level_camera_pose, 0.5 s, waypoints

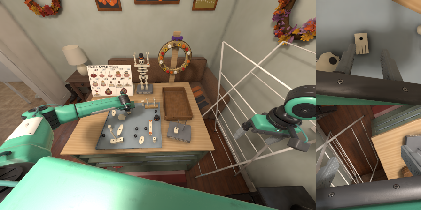R 380 401 188, 0 100 0, -98 0 19, 110. L -242 668 577, -11 89 45, 97 0 24, 43. Base. Head 11 47. Camera 746, 0 73 68, 100 0 0
R595600297500600500402500519110 L439667394489589545597500524043 B500500500 E500500

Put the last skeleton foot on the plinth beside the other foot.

L436671396482588543592500538043
